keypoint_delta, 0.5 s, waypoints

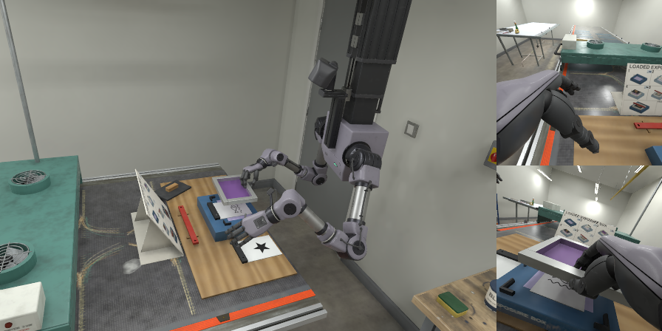R 65 915 1597, -17 87 -46, -88 -34 -33, 16, tips 17 31 124, 22 64 127, 5 62 126, -12 41 57, -27 37 54. L 31 786 1042, -38 79 48, 78 0 63, 96, tips 15 12 123, 26 -105 124, 5 -106 125, -16 -106 122, -40 -102 103. Base. Camera 1095, 3 44 90, 100 -7 0

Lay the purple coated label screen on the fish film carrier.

R506570479492494495519504503t502528488i498479492m500486493r500500501l500500500 L500500501500500500499501500t500500500i500500500m500500500 B500500500
